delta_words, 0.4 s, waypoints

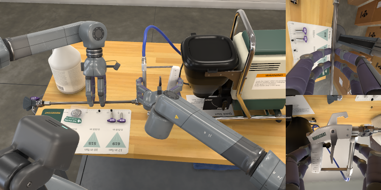R 42 811 786, 3 35 94, -100 0 3, 115, tips 22 -68 176, 22 66 176, -22 68 176, -22 -76 176. L -197 866 761, -2 88 -47, 3 -47 -88, 7, tips 22 13 176, 22 -13 176, -22 -15 176, -22 11 176. Camera 1090, -2 74 67, 100 2 0

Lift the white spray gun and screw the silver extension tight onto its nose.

R away 4 tipnear 5 tipleft 2 close 15t500530499i501448493m501446494r501568494 L near 2 tipaway 8 close 7t500469481i500545470m500546470r500457470
